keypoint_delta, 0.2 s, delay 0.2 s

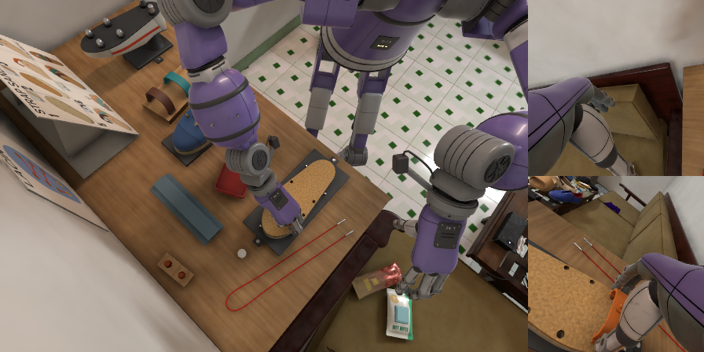R 82 755 210, 1 100 -1, 73 -1 -69, 70, tips 15 1 125, 23 86 126, 6 86 126, -10 42 56. L 272 555 81, 0 100 0, 8 0 100, 96, tips 15 12 123, 21 -106 124, 4 -106 125, -13 -107 122. Base. Camera 814, 4 92 38, 100 -5 0

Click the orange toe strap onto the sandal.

R500517500510500489489500510t500516500i499492500m500491499r500500500 L500500500 B500500500
